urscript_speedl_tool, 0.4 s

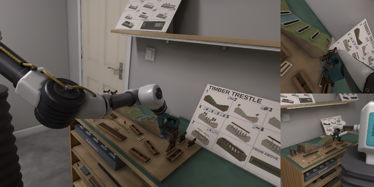R 154 391 632, 16 97 -16, 72 0 69, 6, tips 15 33 124, 15 62 125, 6 45 63, -10 41 57, -22 42 51. Base. Camera 462, 3 32 95, 100 -9 0

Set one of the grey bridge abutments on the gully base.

speedl(in_tool([0.001, 0.004, -0.097, -0.01, 0.00, -0.07]), a=5)
rq_move(255)
set_thumb([0.000, 0.000, 0.000])
set_index([0.000, 0.000, 0.000])
set_middle([0.000, 0.000, 0.000])
set_ring([0.001, 0.004, -0.002])
set_little([0.000, 0.000, 0.000])
set_base([0.000, 0.000, 0.000])
